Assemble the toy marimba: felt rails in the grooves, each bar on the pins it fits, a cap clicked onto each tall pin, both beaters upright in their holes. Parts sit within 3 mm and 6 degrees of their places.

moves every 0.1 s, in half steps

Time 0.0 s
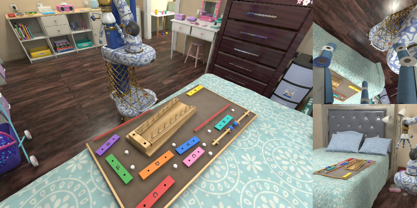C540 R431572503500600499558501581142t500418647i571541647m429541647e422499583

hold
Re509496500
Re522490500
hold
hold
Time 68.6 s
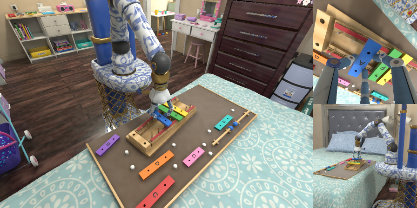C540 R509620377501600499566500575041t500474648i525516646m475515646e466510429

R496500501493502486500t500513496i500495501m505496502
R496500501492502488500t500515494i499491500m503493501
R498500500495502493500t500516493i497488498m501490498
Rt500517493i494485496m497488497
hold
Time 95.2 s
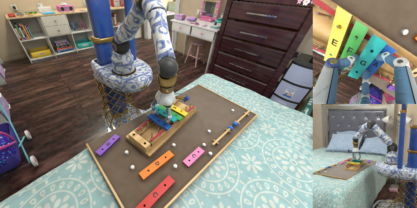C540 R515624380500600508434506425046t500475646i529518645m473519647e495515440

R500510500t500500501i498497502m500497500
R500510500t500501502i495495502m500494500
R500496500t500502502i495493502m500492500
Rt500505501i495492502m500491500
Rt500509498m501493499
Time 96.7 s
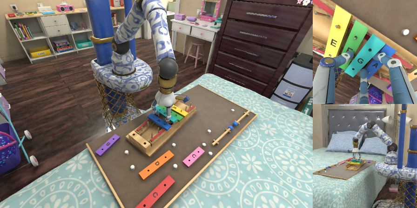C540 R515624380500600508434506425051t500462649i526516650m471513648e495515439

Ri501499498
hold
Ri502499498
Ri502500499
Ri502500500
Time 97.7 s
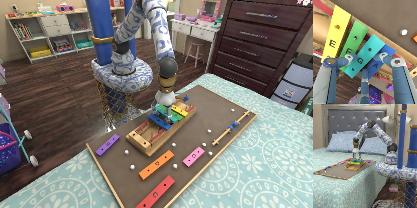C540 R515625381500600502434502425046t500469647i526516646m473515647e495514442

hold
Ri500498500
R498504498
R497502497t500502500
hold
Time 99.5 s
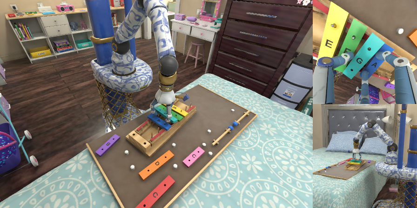C540 R515625380497600496434495425060t500461646i533519647m467519647e496513445

R500506500
hold
hold
R500500500
R498498500
R495498505
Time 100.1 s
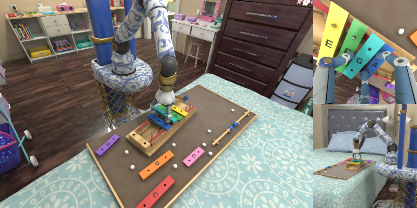C540 R514625380498600496434495425060t500462647i533519646m467519647e496513444

R492500508
R492500510
R492500508
R493500505
R496498501
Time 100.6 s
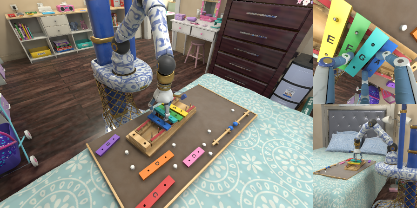C540 R512625382498600496434495425060t500462647i533519646m467519647e495511446

R497498497
hold
R498500498
R498498498
R497498497
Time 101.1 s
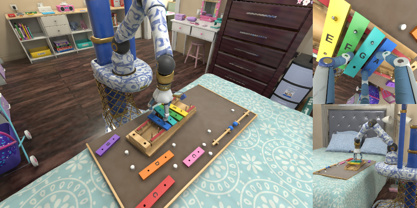C540 R512625382497600496434495425060t500462647i533519646m467519647e495511445

R497498497
R498498498
R498498498
R497498497
R497500497
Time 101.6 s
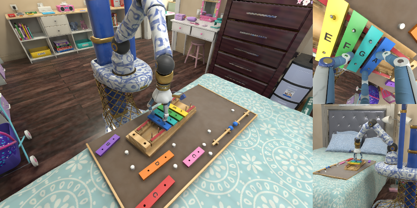C540 R511624381497600496434495425060t500462647i533519646m467519647e494511445

R498500498
hold
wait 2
R500494500t500498500i502501500m498501500
R500488500
R500482500
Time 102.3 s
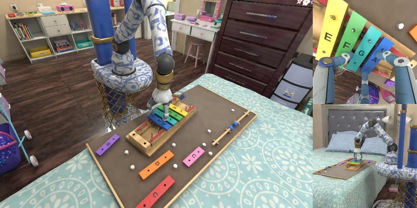C540 R511624381497600496434495425062t500461647i534519646m467520647e494511445

R498478500
R487478495500502500500
R472480486500506500500
R447488474500522500500
R425496460500538498500
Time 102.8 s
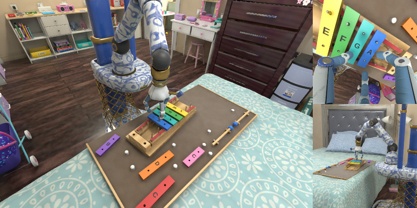C540 R505618378497600495429495430064t500460647i535520646m466520647e491509445

R408500453500554498500
R401500449500564498500
R400500451501568496500
R402500451501570496500
R404502452500570498500
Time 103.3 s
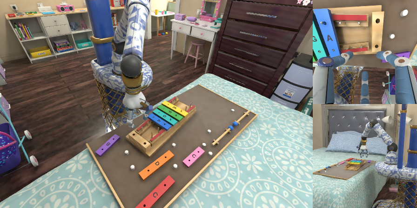C540 R480618365499600498402499480064t500460647i535520646m465520647e486512435

R406508452500570500500
R404518452500570498500
R406528452502568498500
R417546459502560500500
R439562470500550500500
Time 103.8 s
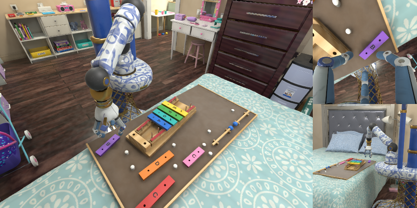C540 R457623354500600501407499536064t500460647i535520646m465520647e480523420

R465558484498532500500
R485544493498518500500
R498524500
R502508500
hold
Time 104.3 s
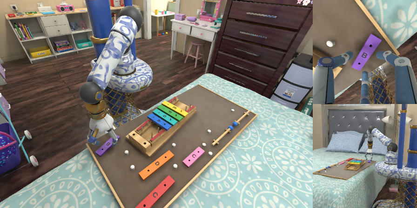C540 R451634351500600500416500555064t500460647i535520646m465520647e479530414

R500500500
R500502500
R498512502500500502500
R497522503499500504500
R497528503
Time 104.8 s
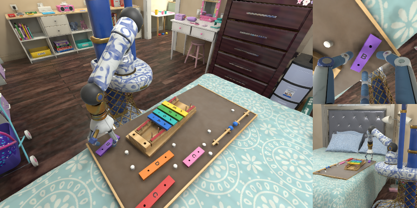C540 R451637351499600500416499555064t500460647i535520646m465520647e479531414

R498526502
R498516500
R500506500498500500500
hold
hold
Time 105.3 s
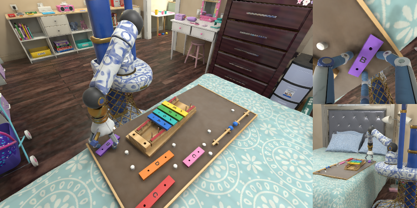C540 R450641351499600499416499555064t500460647i535520646m465520647e479532413

Rt500504500i498499500m503498500
Rt500509500i493496500m507496500
Rt500503500i499499500m502499500
Rt500508497i489494497m510494497
Rt500503500i498499500m502499500
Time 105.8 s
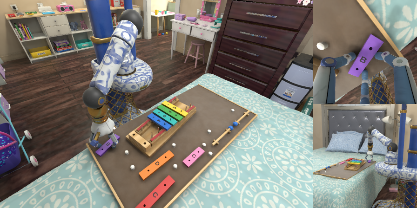C540 R450641351499600499416499555052t500466646i530517646m471517646e479532413

Rt500505500i497498500m504498500
Rt500498501i498499501m502499501
Rt500506498i492495498m508495498
Rt500516494i480489492m519488491
Rt500524490i473484485m527484484
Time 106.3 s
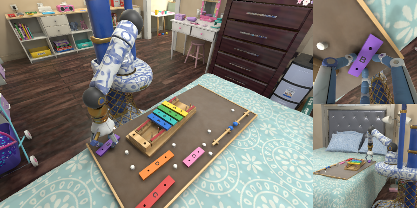C540 R450641351499600499416499555041t500470646i524514645m477514646e479532413

Rt500521491i482487490m518487489
Rt500519493i496489497m505489497
Rt500514496i501493501m499493501
Rt500511497i506495502m494495502
Rt500508498i508497502m492496502
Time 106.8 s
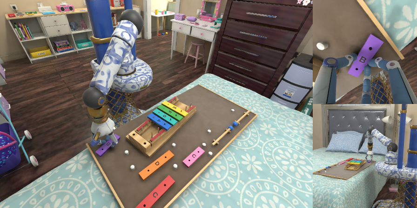C540 R450641351499600499416499555025t500470646i510513642m491513641e479532413

Rt500506498i510498502m490498503
Rt500504499i510499503m490499504
Ri509500503m490499503
Rt500503500i508500503m492499503
Rm494499502
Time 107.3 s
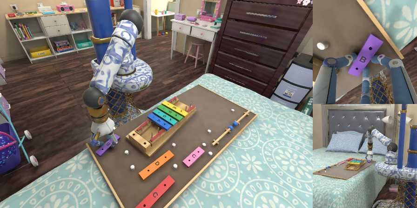C540 R450641351499600499416499555037t500470647i520515645m481514645e479532413

Rt500503499i504499501m496499501
Rt500502499i502500500
Ri502500500m498499500
Rt500501500
Rt500504499i497497499m503498499
Rt500508498i491494497m509495497
Rt500516494i482489491m518490491
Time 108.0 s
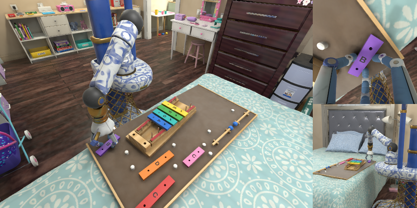C540 R450641351499600499416499555040t500470647i523515646m478515646e479532413

Rt500524490i475485486m525485485
Rt500522491i483487490m517487490
R500496500t500521492i493488496m506487496
R500484500500498500500t500517494i503490500m496489501
R502466500500492500500t500514496i508492502m491491503
